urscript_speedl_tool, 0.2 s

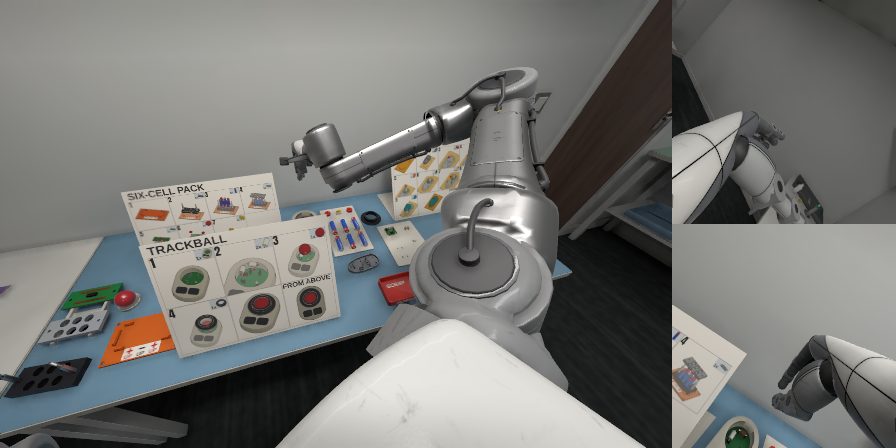R -115 369 618, -20 94 27, -31 -32 90, 1, tips 16 38 134, 17 63 135, 7 47 81, -11 43 71. L -579 125 -99, -94 9 33, 34 0 94, 104, tips 9 10 133, 25 -112 135, 6 -113 135, -11 -113 131. Base. Head -46 43. Camera 638, 0 69 72, 100 0 0

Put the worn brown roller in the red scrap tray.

speedl(in_tool([-0.146, 0.033, 0.171, -0.03, 0.05, 0.11]), a=5) # right
rq_move(252) # right
set_thumb([0.000, 0.000, 0.000]) # right
set_index([0.000, 0.000, 0.000]) # right
set_middle([0.000, 0.000, 0.000]) # right
set_ring([0.000, 0.000, 0.000]) # right
speedl(in_tool([0.000, 0.000, 0.000, 0.00, 0.00, 0.00]), a=5) # left
rq_move(0) # left
set_thumb([0.000, 0.000, 0.000]) # left
set_index([0.000, 0.000, 0.000]) # left
set_middle([0.000, 0.000, 0.000]) # left
set_ring([0.000, 0.000, 0.000]) # left
set_base([0.000, 0.000, 0.00])
set_head([0.00, 0.00])
